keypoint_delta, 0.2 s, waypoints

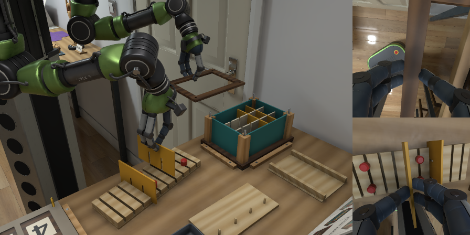R -63 443 660, -13 98 -14, -65 -19 -73, 0, tips 0 -8 144, 12 7 146, -12 7 146. L 45 423 1055, 0 100 0, 61 0 -79, 17, tips 0 18 145, 12 -16 146, -12 -16 146. Base. Camera 566, -1 49 87, 100 2 0

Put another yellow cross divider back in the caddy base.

R558468535499500502498500503t500514493i500489495m500489495 L500500500491499512509500488t500477490i500517493m500518492 B500500500
